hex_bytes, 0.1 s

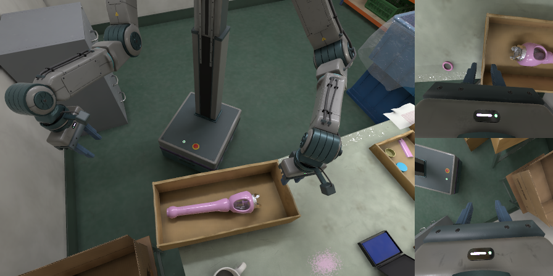R -336 568 322, 22 98 0, -9 2 -100, 52. L 274 644 245, 1 100 -3, -98 0 -20, 33. Camera 1525, 1 85 53, 100 -2 0

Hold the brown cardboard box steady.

80080080080080080087F7C2805746800800800B40
